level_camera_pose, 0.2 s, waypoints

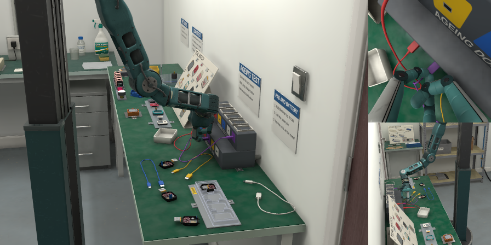R 73 727 1769, 4 92 38, 43 33 -84, 7, tips 0 -10 149, -18 -11 98, -4 2 148. Base. Camera 775, 0 35 94, 100 -1 0
R518682692504592538543533416007t500500500i500500500m500500500 B500500500

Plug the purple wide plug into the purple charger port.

R523681693507592538542532415008t500506497i500500501m514492489
